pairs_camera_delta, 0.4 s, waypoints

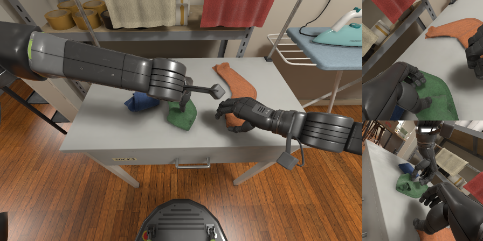R 141 5 454, -34 26 90, -67 -74 -4, 40, tips 15 19 125, 21 74 125, 4 75 125, -13 75 122, -27 77 109. L 12 -60 492, 2 51 86, -22 84 -50, 35, tips 15 -22 124, 21 -72 125, 4 -72 125, -12 -72 122, -28 -74 109. Base. Head 0 46. Camera 1251, 0 -57 -82

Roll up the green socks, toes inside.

R: position x=+0 y=+0 z=+0 thumb thumb_x=+0 thumb_y=+0 thumb_z=-1 index index_x=+0 index_y=+0 index_z=+0 middle middle_x=+0 middle_y=+0 middle_z=+0 ring ring_x=+0 ring_y=+1 ring_z=+0 little little_x=+0 little_y=+0 little_z=+0 | L: position x=+0 y=-4 z=-5 rotation rx=-0.1 ry=+0.0 rz=+0.0 grip=+1 thumb thumb_x=+0 thumb_y=+0 thumb_z=+0 middle middle_x=+0 middle_y=-1 middle_z=+0 ring ring_x=+0 ring_y=+0 ring_z=+0 little little_x=+0 little_y=+0 little_z=+0 | base forward=+0 left=+0 turn_left=+0.0
